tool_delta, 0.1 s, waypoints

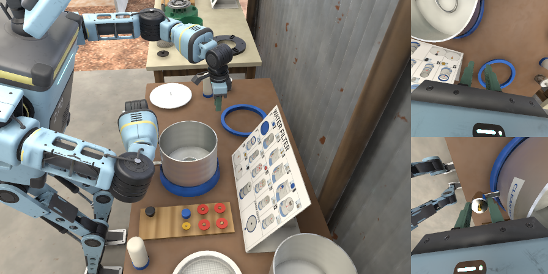R -228 846 785, 0 100 0, 100 0 9, 36. L 40 740 940, 0 100 1, -11 -1 99, 26. Base. Camera 962, -1 69 72, 100 1 0

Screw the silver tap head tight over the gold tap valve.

R500499499500500583464 L500500500500500500500 B500500500
